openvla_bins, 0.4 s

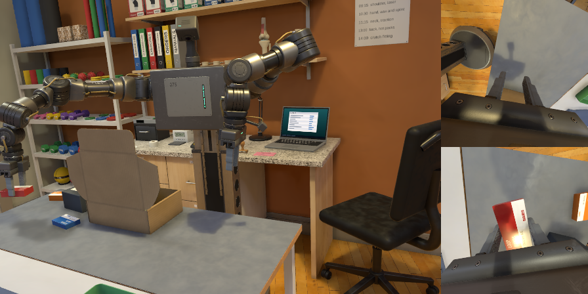R -757 160 1343, -2 97 25, 12 -24 96, 54. L 36 55 1140, -6 96 29, -36 25 -90, 36. Base. Camera 546, -7 -97 -24

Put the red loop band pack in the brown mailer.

128 126 129 128 128 128 117 128 128 128 128 128 128 84 128 128 128
